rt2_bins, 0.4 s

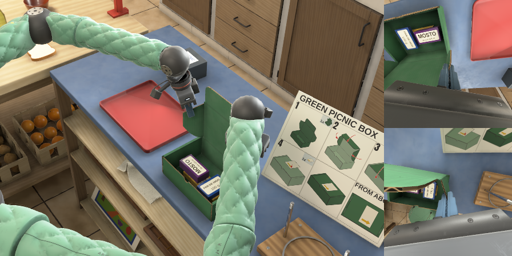R 740 -509 200, 17 3 -98, 24 -97 1, 2. L 783 -252 200, 21 -12 -97, 54 84 1, 2. Base. Camera -130 -1064 1260, 55 49 -68, 67 -74 2

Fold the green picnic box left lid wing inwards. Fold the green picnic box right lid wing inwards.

0 118 141 123 133 107 60 255 114 118 123 115 109 196 254 128 128 128
